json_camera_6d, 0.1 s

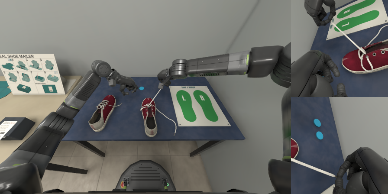R 125 -83 635, 28 44 85, -62 -59 51, 0, tips 17 39 107, 19 51 109, 6 44 66, -10 42 59, -22 40 53. L -95 -19 602, 4 71 70, -89 35 -31, 6, tips 18 -32 107, 18 -62 108, 6 -44 74, -10 -40 66, -21 -39 59. Base. Head 0 46. Camera 602, 0 -66 -76
{"right": {"position": [0.125, -0.083, 0.635], "rotation": [-0.730, 0.675, -0.113, -0.624, -0.589, 0.513], "gripper": 0.000, "thumb": [0.017, 0.039, 0.107], "index": [0.019, 0.051, 0.109], "middle": [0.006, 0.044, 0.066], "ring": [-0.010, 0.042, 0.059], "little": [-0.022, 0.040, 0.053]}, "left": {"position": [-0.095, -0.019, 0.602], "rotation": [0.462, 0.608, -0.646, -0.886, 0.349, -0.305], "gripper": 0.006, "thumb": [0.018, -0.032, 0.107], "index": [0.018, -0.062, 0.108], "middle": [0.006, -0.044, 0.074], "ring": [-0.010, -0.040, 0.066], "little": [-0.021, -0.039, 0.059]}, "base": [0.000, 0.000, 0.000], "head": [-0.001, 0.800]}

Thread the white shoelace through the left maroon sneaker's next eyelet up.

{"right": {"position": [0.142, -0.116, 0.639], "rotation": [-0.681, 0.716, -0.150, -0.684, -0.550, 0.480], "gripper": 0.000, "thumb": [0.018, 0.044, 0.104], "index": [0.020, 0.046, 0.105], "middle": [0.006, 0.045, 0.065], "ring": [-0.010, 0.043, 0.058], "little": [-0.021, 0.041, 0.053]}, "left": {"position": [-0.095, -0.019, 0.602], "rotation": [0.462, 0.607, -0.646, -0.886, 0.349, -0.306], "gripper": 0.006, "thumb": [0.018, -0.032, 0.107], "index": [0.018, -0.062, 0.108], "middle": [0.006, -0.044, 0.074], "ring": [-0.010, -0.040, 0.065], "little": [-0.021, -0.039, 0.059]}, "base": [0.000, 0.000, 0.000], "head": [-0.001, 0.800]}
